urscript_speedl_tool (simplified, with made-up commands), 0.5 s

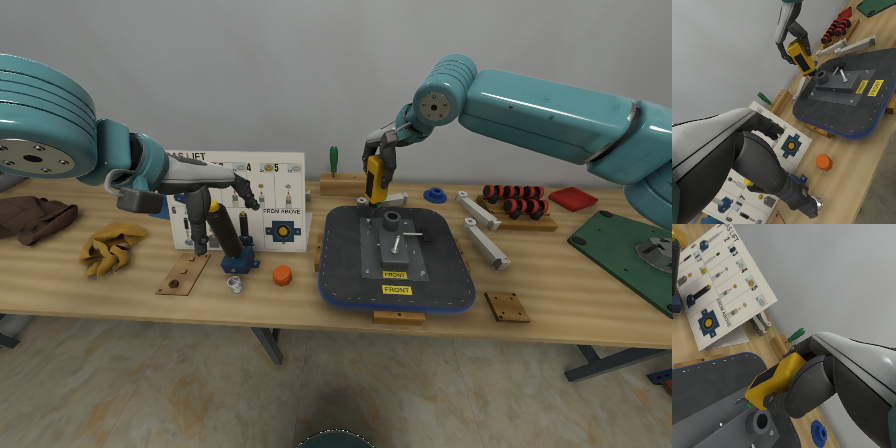R 96 277 446, 1 100 2, -43 -1 90, 35, tips 16 19 124, 24 70 125, 7 70 125. L -179 259 272, 0 100 0, -42 0 -91, 96, tips 15 12 123, 21 -106 124, 4 -106 125. Base. Camera 1338, 0 69 72, 100 0 0

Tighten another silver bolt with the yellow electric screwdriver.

right: speedl(in_tool([-0.074, 0.125, 0.034, 0.00, -0.01, 0.33]), a=5)
right: rq_move(201)
right: set_thumb([0.000, 0.000, 0.000])
right: set_index([0.000, 0.000, 0.000])
right: set_middle([0.000, 0.000, 0.000])
left: speedl(in_tool([0.000, 0.000, 0.000, 0.00, 0.00, 0.00]), a=5)
left: rq_move(0)
left: set_thumb([0.000, 0.000, 0.000])
left: set_index([0.000, 0.000, 0.000])
left: set_middle([0.000, 0.000, 0.000])
set_base([0.000, 0.000, 0.000])
